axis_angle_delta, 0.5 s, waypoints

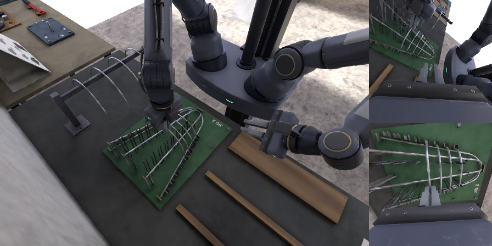R 480 -6 134, 0 0 -100, -100 0 0, 4. L 358 210 211, -7 -86 -51, -87 -20 45, 13. Base. Camera 720 299 684, -43 -40 -81, -66 75 -1

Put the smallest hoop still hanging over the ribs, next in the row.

right position: 0.1 0.0 -2.4; rotation: 0.31 -0.94 -0.11 0.1; gripper: 0.0
left position: 0.0 0.0 0.0
base: 0.0 0.0 0.0
